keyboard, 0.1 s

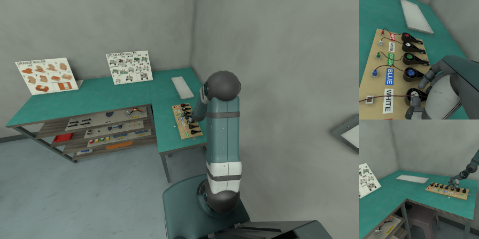R 76 714 603, -28 96 5, 31 4 95, 10, tips 17 29 107, 18 64 108, 7 44 74. Base. Head -14 49. Camera 746, 0 75 66, 100 0 0

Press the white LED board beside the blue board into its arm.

> a1 r5 i2 q1 l1
